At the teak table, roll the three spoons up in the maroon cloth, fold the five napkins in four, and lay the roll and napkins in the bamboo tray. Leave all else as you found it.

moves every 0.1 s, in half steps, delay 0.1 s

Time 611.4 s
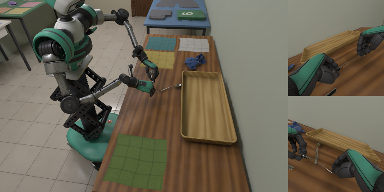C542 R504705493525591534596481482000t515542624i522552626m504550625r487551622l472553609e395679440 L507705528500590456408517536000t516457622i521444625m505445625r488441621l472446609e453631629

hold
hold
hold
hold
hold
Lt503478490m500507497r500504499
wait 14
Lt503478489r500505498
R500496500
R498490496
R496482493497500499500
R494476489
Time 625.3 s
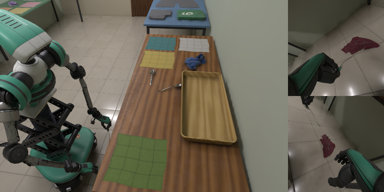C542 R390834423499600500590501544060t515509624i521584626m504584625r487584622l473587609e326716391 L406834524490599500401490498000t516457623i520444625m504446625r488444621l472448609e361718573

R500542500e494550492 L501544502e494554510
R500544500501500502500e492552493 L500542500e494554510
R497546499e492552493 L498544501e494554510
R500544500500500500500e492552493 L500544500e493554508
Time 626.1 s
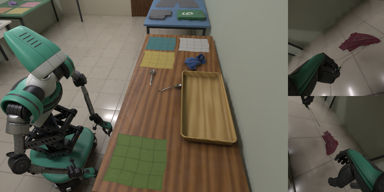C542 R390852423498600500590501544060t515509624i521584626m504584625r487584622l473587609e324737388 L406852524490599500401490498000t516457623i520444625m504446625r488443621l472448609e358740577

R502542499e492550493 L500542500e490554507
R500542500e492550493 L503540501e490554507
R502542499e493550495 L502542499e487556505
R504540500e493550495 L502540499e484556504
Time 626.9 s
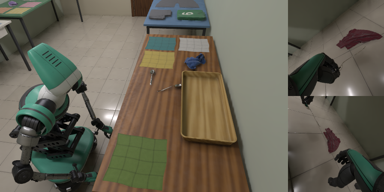C542 R392867423499600500590501544060t515509624i521584626m504584625r487584622l473587609e320757385 L407867524490600499400490498000t516457623i520444625m504446625r488443622l472448609e353761580

R504500498e501502502 L504500498e484506490
Re501502502 L500500500
hold
hold
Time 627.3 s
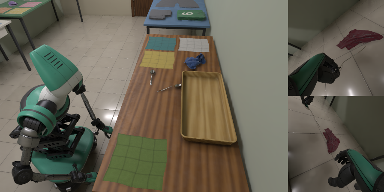C542 R392867422500600500590500544060t515509624i521584626m504584625r487584622l473587609e320758384 L408867524491600500400491498000t516457623i520444625m504446625r488443622l472448609e350763579

hold
hold
B504503500
B509509500
B516515501
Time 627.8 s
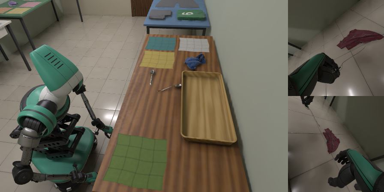C542 R393867423501600500590499544060t515509624i521584626m504584625r487584622l473587609e320758385 L409867524492600500400492498000t516457623i520444625m504446625r488443622l472448609e351763579

B522521501
B528525501
B533530501
B537534502
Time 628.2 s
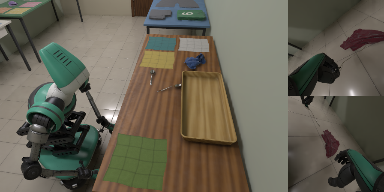C542 R404867430500600500589500545060t515509624i521584626m504584625r487584622l473587609e330758391 L419867532491600500400491498000t516457623i520444625m504446625r488443622l472448609e360763586

B541538501
B543540501
B545542502
Li500515493m501502499r500503499 B547544502
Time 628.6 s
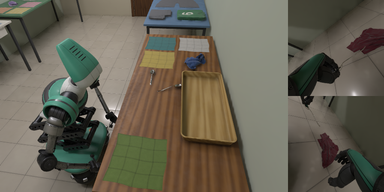C542 R423867443500600500589500545060t515509624i521584626m504584625r487584622l473587609e348758403 L438867544491600500400491497000t516457623i520444625m504446625r488443622l472448609e377763598

B547544502
B546543502
Li499513494m500503499r500504498 B544541502
B542539501
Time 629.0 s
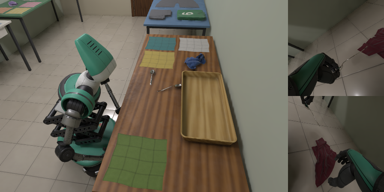C542 R444867458500600500589500546060t515509624i521584626m504584625r487584622l473587609e370758417 L459867559491600500400491497000t516458623i522445625m504446625r488443622l472448609e398763612

B539535501
B535532501
B530527501
B524522501
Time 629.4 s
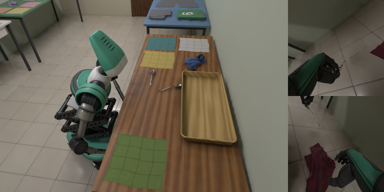C542 R461867469500600500589500546060t515509624i521584626m504584625r487584622l473587609e388758429 L476867571491600500400491497000t516458623i522445625m504446625r487443622l472448609e415763624

B518517501
B512511501
B505505500
Lt496481492
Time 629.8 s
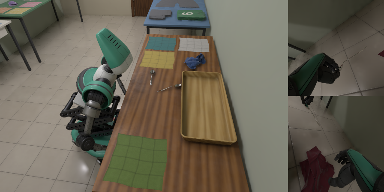C542 R469867475500600500589500546060t515509624i521584626m504584625r487584622l473587609e397758435 L483867576491600499400491496000t516458623i522445625m504446625r487443622l472448609e424763630

hold
hold
hold
R500500500500502500500t500499500i500501500m500502500r500502500l500502500 L499500498
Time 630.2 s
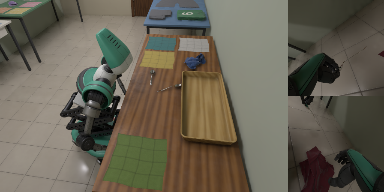C542 R469867475500600500589500546060t515509624i521584626m504584625r487584622l473587609e397758435 L483867576491600500400491496000t516458623i522445625m504446625r487443622l472448609e424763631

R499502498501504502500t500497500i500503500m500503500r500503500l500503500 L498500496
R498504496501508502500 L497502495501502502500
R499506494499514503500m500502500r500503500l500501500 L499504494502504504500
R496506493500518504500t500498500i500502500m500502500l500502499 L499504489501504506500
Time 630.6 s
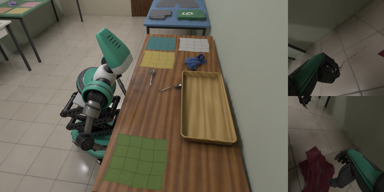C542 R469868474499600501591500543065t515507624i521587626m504587625r487587622l473589609e397759436 L483868576491600500400491497000t516458623i522445625m504446625r487443622l472448609e424763630

R497506490501520506500t500497500i500503500m500503500r500503500l500503499 L498504488501504506500
R498508488501524506500 L499504485503504505500
R498510488501528506500t500497500i500502500m500502500r500503500l500502499 L498506483503506505500
R495512487501530506500i500502500m500502500 L498506483501506506500
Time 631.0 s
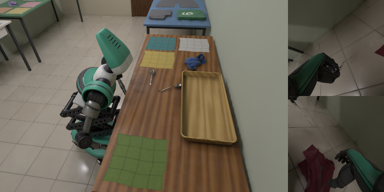C542 R468869472495600502596504528070t515504624i521590626m504590625r487590622l473592608e392761442 L482869573487599502401487500000t516458623i522445625m504446625r487443622l472448609e426765629

R497512486501532506500t500497500i500503500m500503500r500503500l499502499 L498506483502506508500
R495512487502534508500 L497506481504506507500t497481491
R497512486502536508500t500497500i500503500m500503500r501503500l499506498 L496506479504506507500
R496514484502536508500 L496506479504506507500
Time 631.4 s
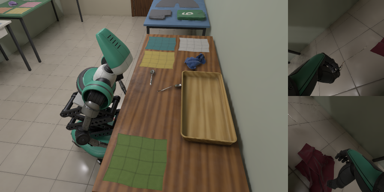C542 R467872469491599505599509506076t515501624i521592626m504592625r487593622l473590609e388764451 L482870570482598505402482504000t516458623i522444625m504446625r487443622l472448609e428766627

R496516484502538508500t500497500i500502500m500503500r500503500l499506498 L496508479504506507500
R494516485502538508500m500502500 L498508479504506507500
R494516485501538511500t500498500i500502500m500502500r500502500l500502499 L499508480501506506500
R494514485501538511500l500502499e505512549 L498506483503506505500
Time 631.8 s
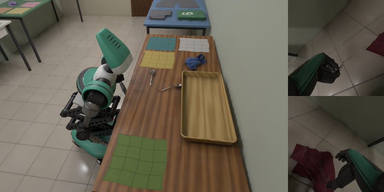C542 R466875466487599510597515480081t515498624i521595626m504595625r487596622l472596607e386767463 L481872565477597508403477507000t516458623i522444625m504446625r487443622l472448609e431768623

R497514486502536508500t500498500i500503500m500503500r500502500l500503499e510510536 L495506482503504505500
R494514485502534508500m500502500e511508526 L495508482503504505500
R494516488502534508500t500497500i500503500m500503500r500503500l500503498e514508522 L496508484503504505500
R496514488501532506500l500502499e513508516 L499508480504504503500
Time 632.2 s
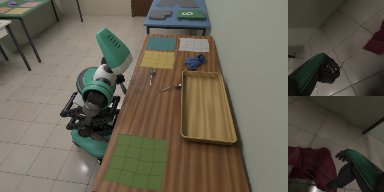C542 R465878463484598515588521457086t514496624i521598626m504598625r487598622l472598606e388769471 L480873562474596510404473510000t516458623i522444625m504446625r487443622l472448609e432770620

R495514491501530506500m500502500r500502500e514508509 L496510479504504503500
R494514492504530507500e513506504 L494512480505504504500
R494514492505530504500t501499500i499501500m500501500r500501500l500501500e513506500 L496510479505504504500
R491518491505530504500e514506497 L496510479506504503500
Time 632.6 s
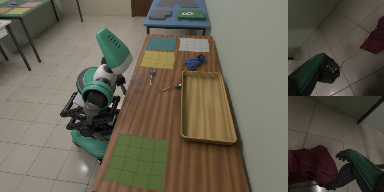C542 R463881462483596521575526439090t514494624i521600626m504600625r488600622l472600605e390771473 L479876558472595514405470512000t516458623i522444625m504446625r487443622l472448609e434772616

R488520490505530504500t500499500m500501500r500502500e512506494 L495512478506504503500
R489518492506532503500t500499500e512504494 L497512477506504503500
R486520491508532503500t500499500i500501500m500502500l499502499e511504492 L495514478506504503500
R486520491510534502500e513504491 L495514478t498481491r501505498
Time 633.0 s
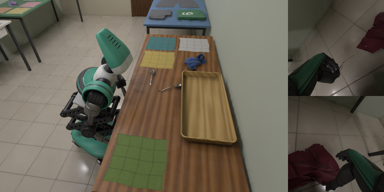C542 R462885460487595528560530426093t515493624i521601626m504601625r487602622l473599605e393772472 L478878554470593519407467513000t516458623i522444625m504446625r487443622l472448609e436774610

R484522490510534502500t500499500r500501500e512504489 L495514478505502502500
R485522492510534502500l500502499e513502486 L495514478506504503500
R482524491510534502500t500499500i500501500m500501500r500501500l500502499e513502486 L494514476506504503500
R483524493512534501500e511502487 L495514478506504503500
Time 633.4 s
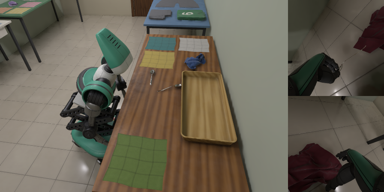C542 R459889459493593537540536416095t515491624i521602626m504602626r487603622l472601604e395772470 L477881550468592523408465514000t516458623i522444625m504446625r488443621l472448609e437775603

R483522493511534499500t500499500m500501500r500501500l500501499e512502489 L495512478506504503500
R483522493509532500500e511502494 L496512479505504502500
R481520494509532500500t500499500i500502500m500501500r500501500l500501499e512502496 L497510481505502502500
R482522496509530500500e512504498 L495512482505502502500
